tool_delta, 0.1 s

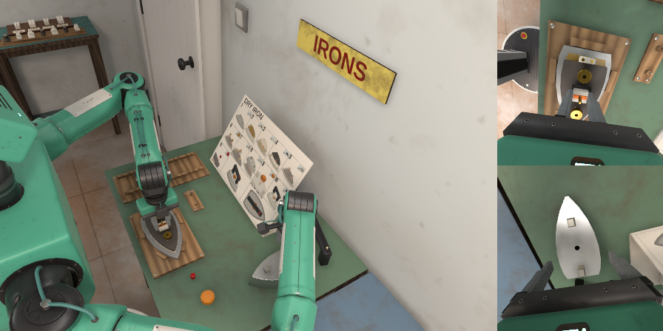R 151 865 589, 0 100 1, -41 -1 91, 110. L -236 887 703, 1 100 2, 86 -1 51, 28. Base. Camera 936, 3 67 74, 100 -4 0

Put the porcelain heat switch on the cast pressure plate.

R500499506500500500500 L500500500500500500511 B500500500
